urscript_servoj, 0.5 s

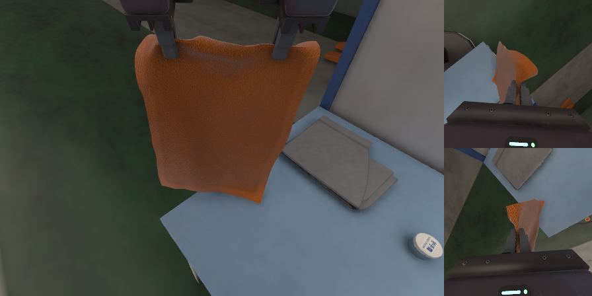R joints 160 21 -118 98 -77 45 70, 465 -87 427, 34 0 -94, -94 -1 -34, 6. L joints 162 18 -121 97 -74 47 72, 469 79 428, 34 0 -94, 94 0 34, 7. Torso joints 689. Base. Head 0 49. Camera 133 0 578, 66 0 -75, 0 -100 0
servoj([2.7977, 0.3595, -2.0549, 1.7130, -1.3408, 0.7801, 1.2284]) # right
rq_move(241) # right
servoj([2.8238, 0.3072, -2.1049, 1.6883, -1.2851, 0.8222, 1.2578]) # left
rq_move(240) # left
set_torso([0.689])
set_base([0.000, 0.000, 0.0000])
set_head([0.0006, 0.8513])

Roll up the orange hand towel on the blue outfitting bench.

servoj([2.8043, 0.3569, -2.0619, 1.7127, -1.3347, 0.7857, 1.2293]) # right
rq_move(238) # right
servoj([2.8329, 0.3021, -2.1152, 1.6883, -1.2739, 0.8306, 1.2611]) # left
rq_move(237) # left
set_torso([0.731])
set_base([0.000, 0.000, -0.0002])
